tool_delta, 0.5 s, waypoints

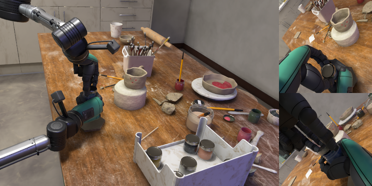R -137 416 726, -29 5 96, 95 -9 29, 0, tips 16 41 122, 24 49 124, 4 46 122, -12 47 122, -27 49 109. L -121 370 674, 1 100 0, -10 0 -99, 35, tips 15 -20 124, 23 -71 126, 6 -69 125, -10 -43 56, -22 -42 51. Camera 506, 4 49 87, 100 -9 0

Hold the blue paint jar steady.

R500500500500500500500t503509497i496487494r500501500l500500500 L541511482500500530485t503479495i499511497m500506498r500500500l501501501
